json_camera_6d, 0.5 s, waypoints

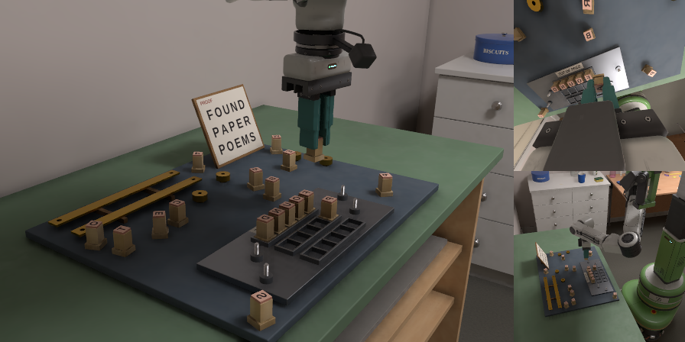R 84 -49 826, 0 93 36, 72 -25 65, 16. Base. Camera 385, 0 -93 -36
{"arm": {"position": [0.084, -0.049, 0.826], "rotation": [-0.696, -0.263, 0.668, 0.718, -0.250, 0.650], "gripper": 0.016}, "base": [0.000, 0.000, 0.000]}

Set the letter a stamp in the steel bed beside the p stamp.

{"arm": {"position": [0.088, -0.030, 0.773], "rotation": [0.275, -0.341, 0.899, 0.961, 0.105, -0.255], "gripper": 0.000}, "base": [0.000, 0.000, 0.000]}
